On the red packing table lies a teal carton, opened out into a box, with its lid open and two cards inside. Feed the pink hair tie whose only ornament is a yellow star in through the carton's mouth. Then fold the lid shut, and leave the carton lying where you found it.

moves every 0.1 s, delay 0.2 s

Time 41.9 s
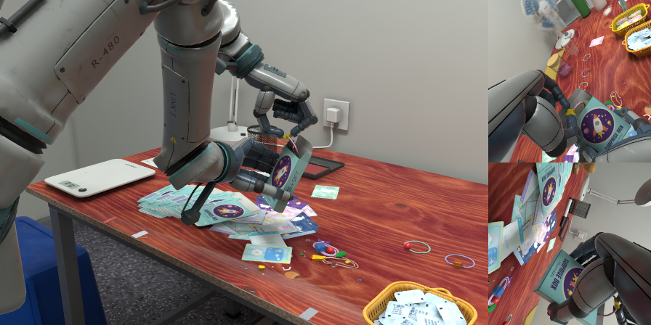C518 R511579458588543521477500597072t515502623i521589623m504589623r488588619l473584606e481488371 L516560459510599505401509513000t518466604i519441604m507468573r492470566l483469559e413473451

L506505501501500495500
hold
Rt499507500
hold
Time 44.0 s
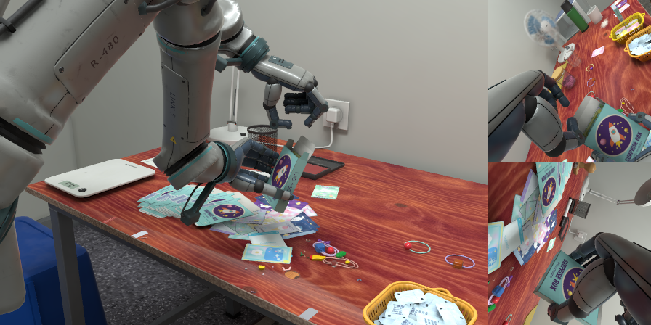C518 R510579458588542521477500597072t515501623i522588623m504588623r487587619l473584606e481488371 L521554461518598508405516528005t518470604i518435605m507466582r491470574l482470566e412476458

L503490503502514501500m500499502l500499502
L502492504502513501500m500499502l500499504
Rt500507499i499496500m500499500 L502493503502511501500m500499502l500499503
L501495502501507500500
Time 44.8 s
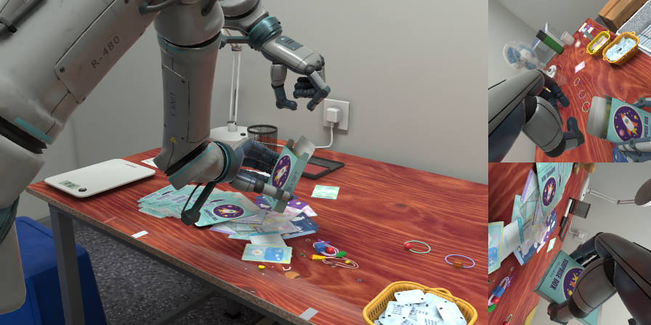C518 R511579458588542521477500597071t515502623i521589623m504589623r487588619l473584606e481488371 L522548463518598507419511557005t517470604i518435605m507464587r491469578l482468570e413483469

hold
hold
hold
L500500499
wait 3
Lt500502502i499497503m499499502
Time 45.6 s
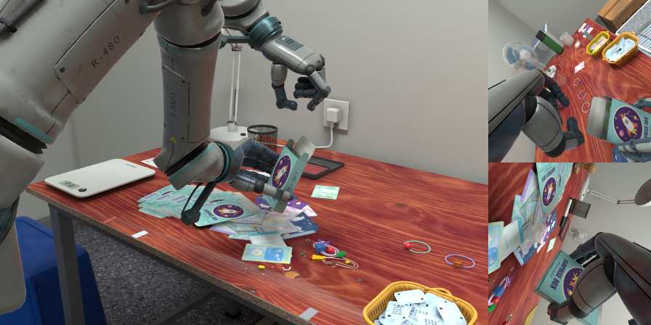C518 R511579458588542521477500597071t515502623i521589623m504589623r487588619l473584606e481488371 L522548463518598507419511557005t517470604i518435605m507464587r491469578l482468570e413483469

Lt501509509i499488511m499492512r499498507l500499502
Lt501522516i500474515m497469531r497483530l498494516
Lt499532515i500468510m497448533r495460542l493470533
Lt498530509i504476503m499442522r497435533l489445530
Lt498520502r498443513l492440512
Li503495499m501478500r501470501l495458496
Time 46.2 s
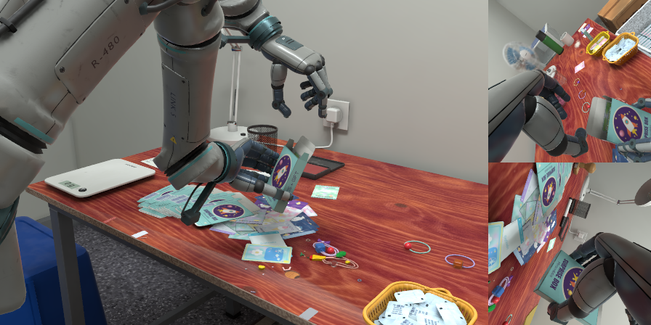C518 R511579458588542521477500597071t515502623i521589623m504589623r487588619l473584606e481488371 L522548463518598507419511557051t518490620i517410621m504437616r489454607l479461588e413483469

Lt499504500r501487497l500482493
Rt498507500i501494501r501498500 Lt499501500r500493498l501493496
Rt499513500i501491501m500496500r501497500 L500501501500503501500m500499500
Rt499518499i500489501m500495500 L501501503501506501500r500497499l500498499
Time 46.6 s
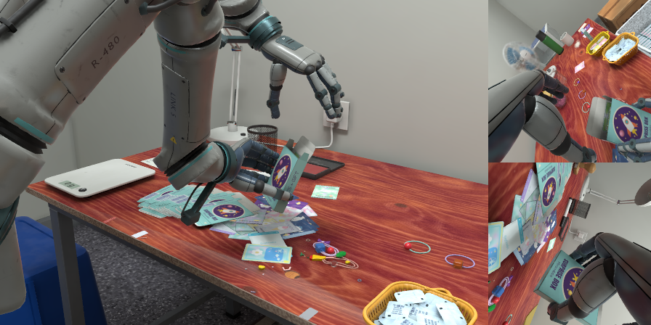C518 R511579458588542521477500597071t515502623i521589623m504589623r487588619l473584606e481488371 L522548463518598507419511557093t516510622i521397619m504395623r488399621l471401600e413483469

L501502506502511501500
Rt500521498i499488500m500494499l500498501 L501502508503515501500
Rr500496500 L502503509503517501500
L502503509503517501500
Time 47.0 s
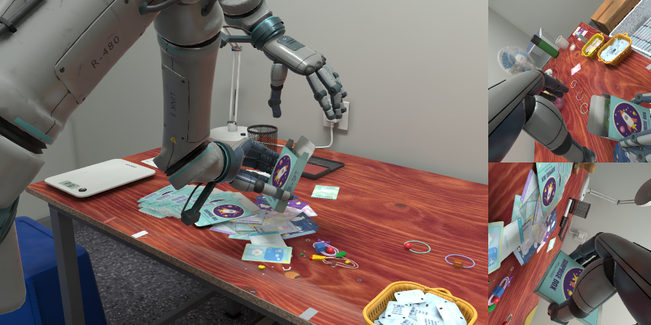C518 R511579458588542521477500597071t515502623i521588623m504588623r488587619l473584606e481488371 L523548464518598507424509565093t515510622i521397619m504395623r487395619l472398598e414485471

L501503509503516502500l500501501
L501503509503516502500
L502503508502517501500l501500500
L502503508502517501500l500499500
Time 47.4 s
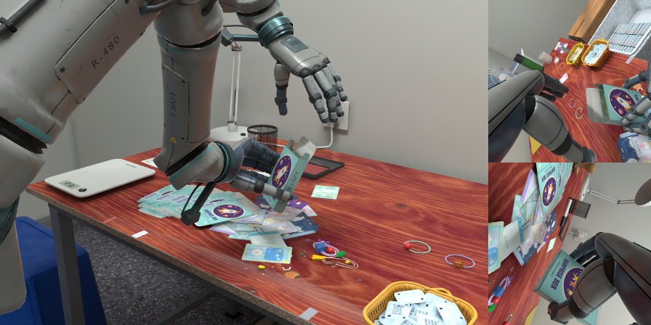C518 R511579458588542521477500597070t515503623i521588623m504588623r488587619l473582606e481488371 L523550468517598507443504582093t515510622i521397619m504395623r488395619l472398598e420493475

L502503508503515502500
L501503507503513502500
L499506504502509501500
L497509501501505500500
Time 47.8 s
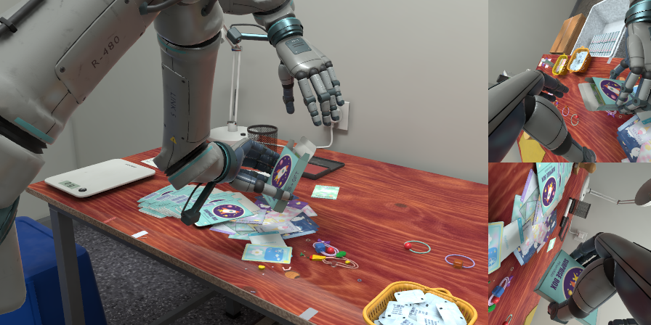C518 R511579458588542521477500597070t515503623i521588623m504588623r488587619l473582606e481488371 L524551472517598507466499594093t515510622i521397619m504395623r488395619l472398598e428500475

L496508501
L498503501500501500500
L500500500
hold
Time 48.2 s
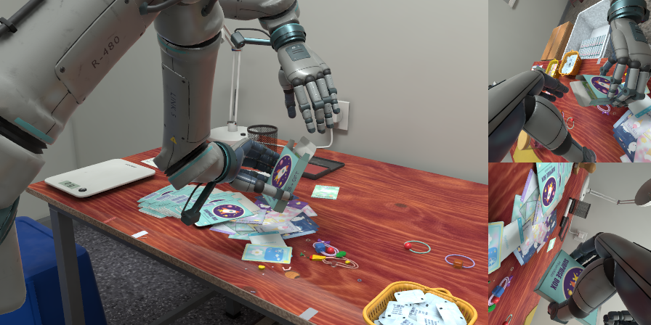C518 R511579458588542521477500597070t515503623i521588623m504588623r488587619l473582606e481488371 L523554473517598507475497597093t515510622i521397619m504395623r488395619l472398598e430502475

hold
L502503500
L505507500501502501500
L505511500
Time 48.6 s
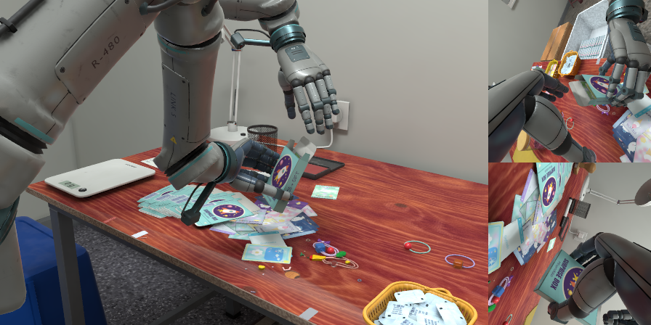C518 R511579458588542521477500597070t515503623i521588623m504588623r488587619l473582606e481488371 L523554473517598507475497597093t515510622i521397619m504395623r488395619l472398598e430503475

L504512501
L497509500
L489504498
L484499497
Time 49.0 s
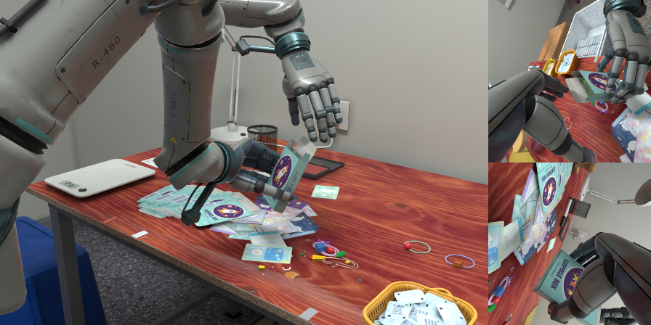C518 R511579458588543521477500597070t515503623i521588623m504588623r488587619l473582606e481488371 L525558473516598508477496597093t515510622i521397619m504395623r488395619l472398598e433505474

L483497496
L485497496
L487499497
L490501498
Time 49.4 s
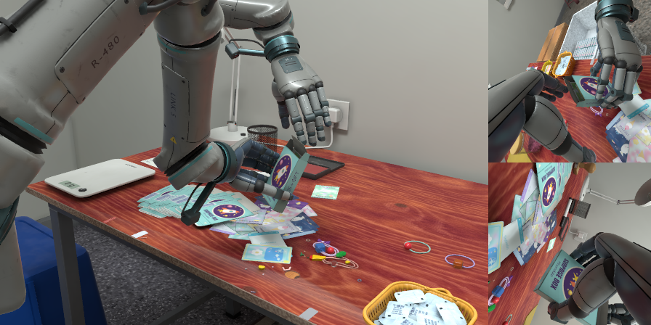C518 R511579458588542521477500597070t515503623i521588623m504588623r488587619l473582606e481488371 L519559472516598508477496597093t515510622i521397619m504395623r488395619l472398598e426501477

L493503499
L496505499
L499507500
L502506501
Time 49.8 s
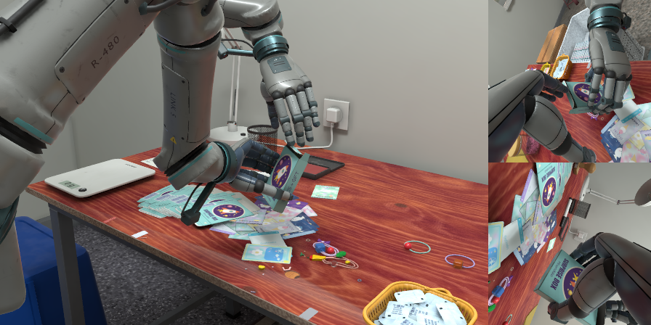C518 R511579458588542521477500597070t515503623i521588623m504588623r488587619l473582606e481488371 L514559471516598508477496597093t515510622i521397619m504395623r488395619l472398598e422499479

Rt498519498i501487501r500496501l499500500 L503503501
L504500501
L505499501
Rt499519498r500497500l500499500 L505500501i500499500
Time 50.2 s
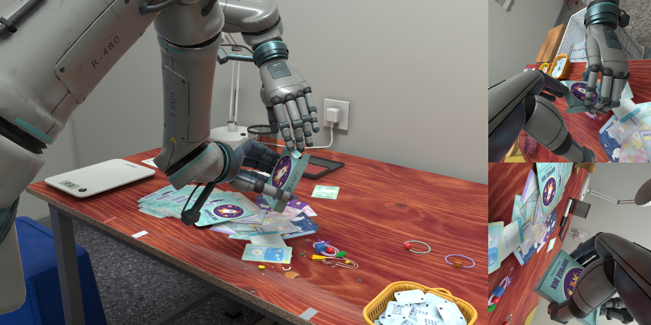C518 R511579458588543521477500597070t515503623i521588623m504588623r488588619l473582606e481488371 L515561471516598508477496597093t515510622i521397619m504395623r488395619l472398598e422500479

Rr500498500 L504501501
L502502500
L499502499
L497501499
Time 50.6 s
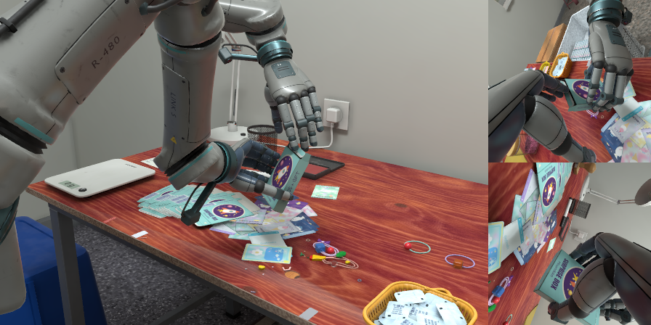C518 R511580458588543521477500597070t515503623i522588623m504588623r488588620l472582606e481488371 L517561472516598507477496597093t515510622i521396619m504395623r488395619l472398598e424501478

L495500499
L494500499
L494499499
L495501499
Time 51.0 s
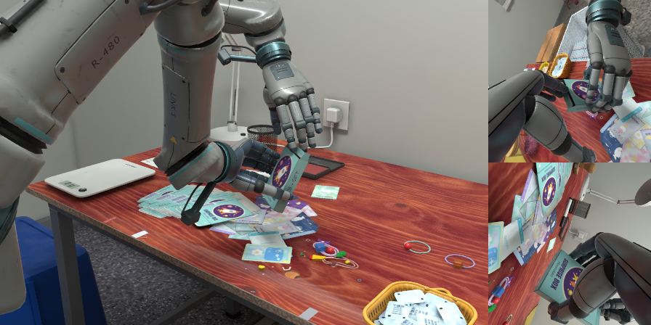C518 R511579458588543521477500597070t515503623i522588623m504588623r488588620l472581606e481488371 L515562471516598507477496597093t515510622i521396619m504395623r488395619l472398598e422500479

L495502499
L497502499
hold
L500497500m501501500
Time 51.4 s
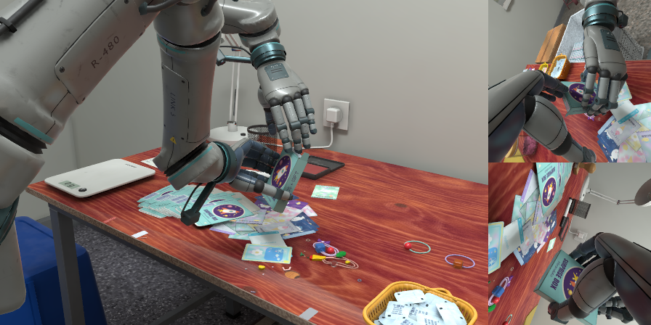C518 R510579458588542521477500597070t515503623i522588623m504588623r488588620l472581606e481488371 L513562471516598507477496597093t515510622i521396619m503395623r488395619l472398598e421499480

Rt500519498i499487500m500493500 L502491500
L504486500
L505484501
L504489501
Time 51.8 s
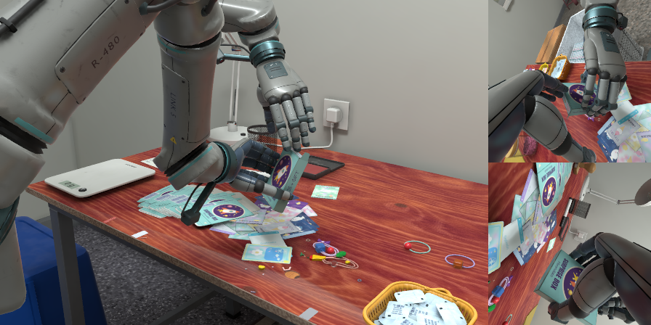C518 R511579458588542521477500597070t515503623i522588623m504588623r488588620l472581606e481488371 L513560471516598507477496597093t515510622i521396619m504395623r488395619l472398598e421499479

hold
hold
R498501499500501503500 L498492505
R494503498499502507500 L497483512
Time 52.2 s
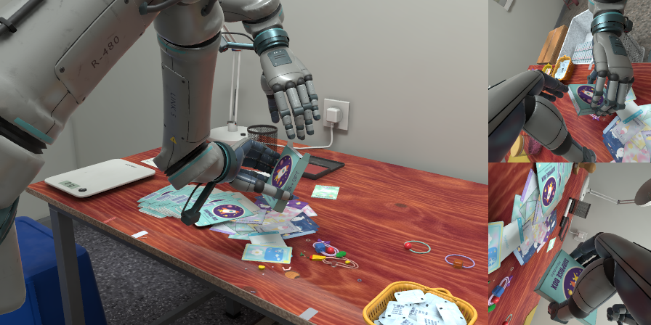C518 R511579458588542521477500597070t515503623i521588622m504588623r488588620l472581606e481488371 L515556471516598508477496597093t515510622i521396619m504395623r488395619l472398598e422498478

R490505498499503512500 L494480524
R488506497499503515500e510501488 L492482535
R488506497498503517500e511502486 L490487542
R489506497498503517500e509501488 L490493543500500500500
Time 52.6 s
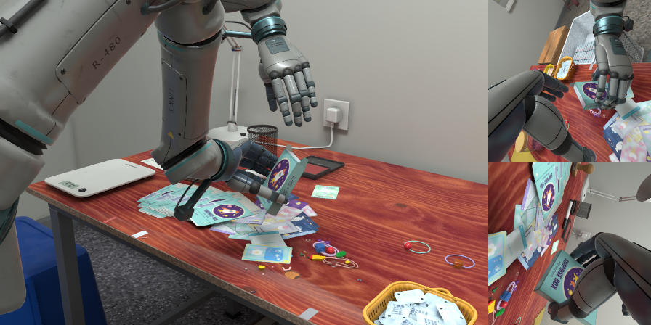C518 R508581457584551518480499598070t515503623i521588622m504588623r488588620l472581606e482488369 L513550477516598508477496597093t515510622i521396619m504395623r488395619l472398598e421498479

R488506497498503517500e508502490 L491495540
R488507496498504517500 L493496532
R488507496499504517500 L495497524
R488507496499503516500 L496498517
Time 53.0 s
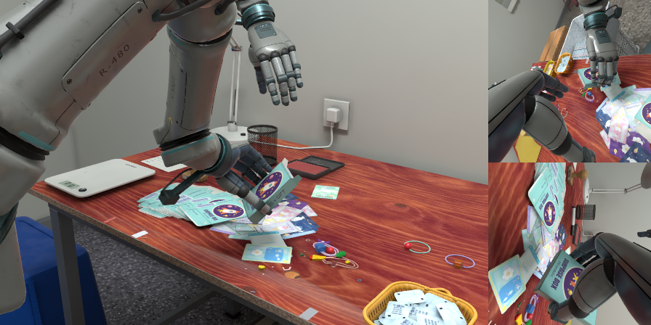C518 R502584455569571512485497599070t515503623i521588622m504588623r488588620l472581606e486489364 L509545495517598507477497597093t515510622i521396619m504395623r488395619l472398598e423503481

R489507496498503516500 L498499509
R489506497498503517500
R489506497499504517500e507505493
R489507496499504516500e507505494
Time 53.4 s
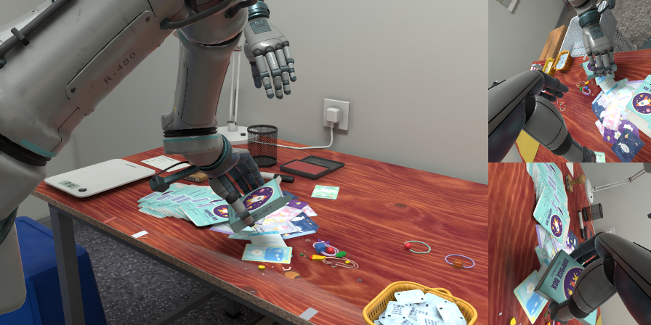C518 R496588453550587507491496600070t515503623i521588622m504588623r488588620l472581606e489490361 L507544503517598507477497597093t515510622i521396619m504395623r488395619l472398598e426507481

R488508496498503517500e505504497
R489509497498503517500
R492513497499503515500
R495517498499503513500
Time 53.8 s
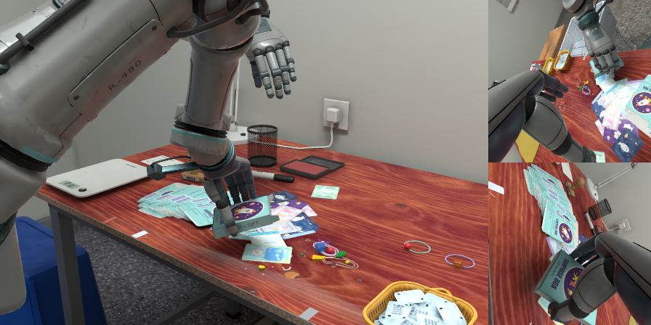C518 R490592452526596503498497600070t515503623i521588622m504588623r488588620l472581606e491492358 L507544503516598508477496597093t515510622i521396619m504395623r488395619l472398598e426507481

R498521499499502511500
R500522500499501508500
R500519499499501506500
R501513499500501504500
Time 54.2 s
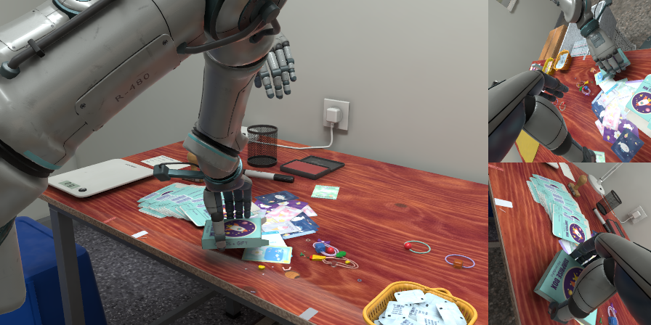C518 R487599451506600501502499600070t515503623i521588622m504588623r488588620l472581606e494496359 L507544503516598508477496597093t515510622i521396619m504395623r488395619l472398598e426507481

R500507500
hold
R500500500
hold
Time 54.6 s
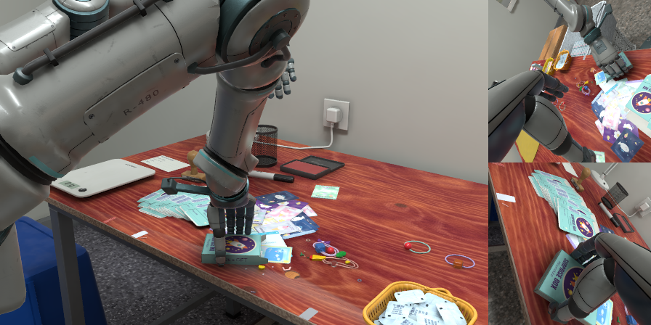C518 R487605451500600500503500600070t515503623i521588622m504588623r488588620l472581606e497501361 L507544503516598508477496597093t515510622i521396619m504395623r488395619l472398598e426507481

Rt500518499i499488501l501499500
Rt500509500i500494501m500497500r500499500l500499500
Rt500499500i500501500m500501500r500501500l500501500
Rt500498500i500502500m500502500r500503500l500503500
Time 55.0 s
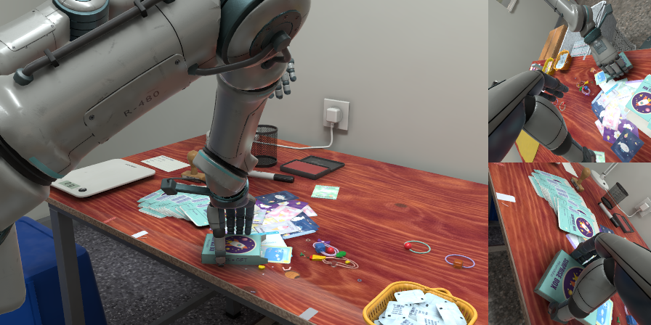C518 R487605451500600501503499600070t515503623i521588622m504588623r488588620l472581606e497501361 L507544503516598508477496597093t515510622i521396619m504395623r488395619l472398598e426507481

Rt500496500i500504500m500504500r500504500
Rt500490499i500512497m500512500r500511500l501509497
Rt500490499i500512497r500507500l500519492
Rt500495499i500507498m500507500r500507500l499516493
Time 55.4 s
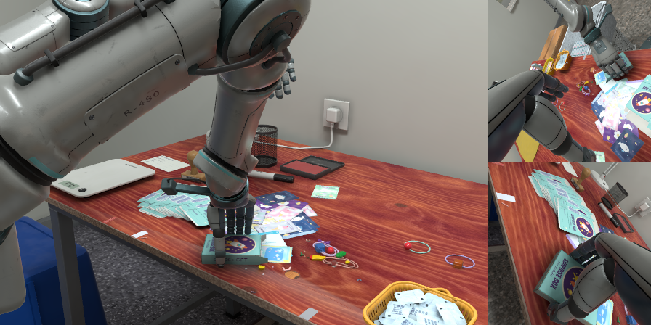C518 R487605451500600501503499600075t515501623i521591622m504591623r488591620l472584606e497501361 L507544503516598508477496597093t515510622i521396619m504395623r488395619l472398598e426507481

Ri500501500r500504500l499508496
R500495500t500502500
R500486500e494489497
R500476500i500499500l500499501e493485492
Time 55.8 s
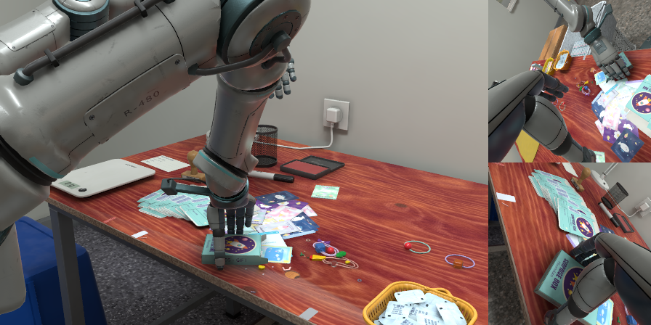C518 R487605451500600500503500600093t515493622i521601620m504601623r488600620l472600599e497501361 L507544503516598508477496597093t515510622i521396619m504395623r488395619l472398598e426507481

R500466500l500498501e496486485
R500464500l500499501
R500468500l500501500
R500476500
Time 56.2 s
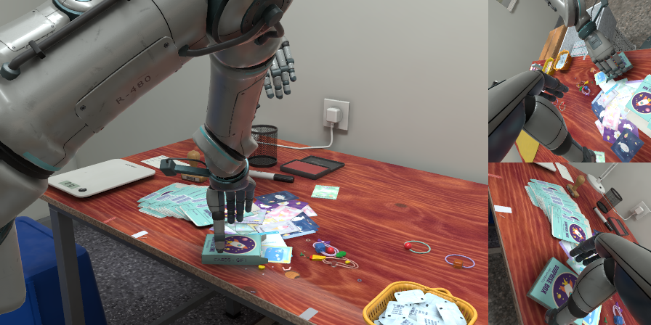C518 R487595451500600501503499600092t515494622i521600620m504601623r488602620l472599600e495495357 L507544503516598508477496597093t515510622i521396619m504395623r488395619l472398598e426507481

R500482500
R500489500
hold
hold
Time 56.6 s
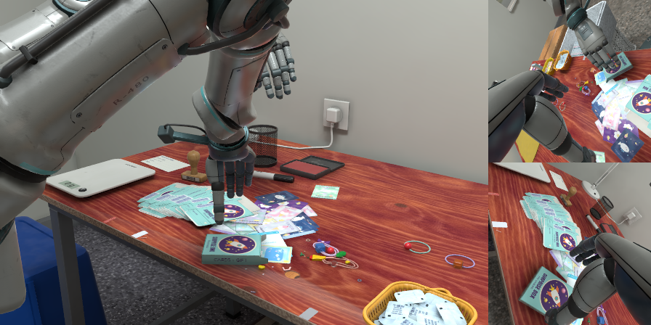C518 R487584450500600500503500600092t515494622i521600620m504601623r488602620l472599600e495494350 L507545503516598508477496597093t515510622i521396619m504395623r488395619l472398598e426507481

hold
R500500500
hold
hold
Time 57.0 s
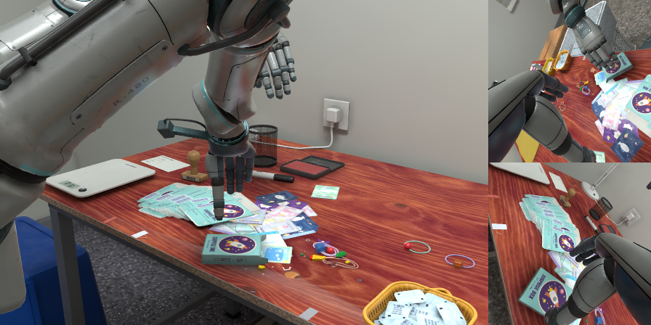C518 R487583450500600500503500600092t515494622i521600620m504601623r488602620l472600600e496494350 L507545503516598508477496597093t515510622i521396619m504395623r488395619l472398598e426506481

hold
hold
hold
hold
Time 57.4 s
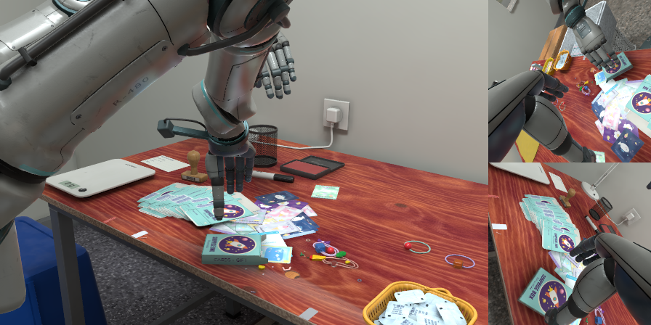C518 R487583450500600500503500600092t515494622i521600620m504601623r488602620l472600600e496494350 L507544503516598508477496597093t515510622i521396619m504395623r488395619l472398598e426506481

hold
hold
hold
hold
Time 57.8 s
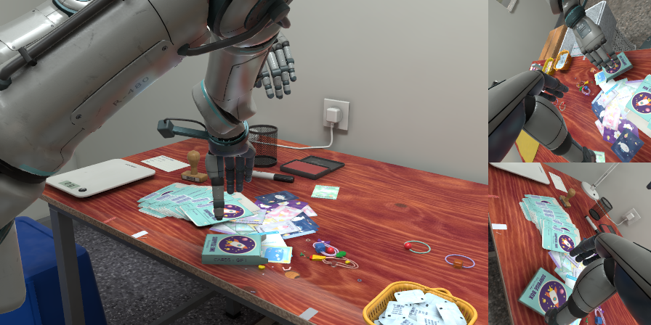C518 R487583450500600500503500600092t515494622i521600620m504601623r488602620l472600600e496494350 L507544503516598508477496597093t515510622i521396619m504395623r488395619l472398598e426506481

done
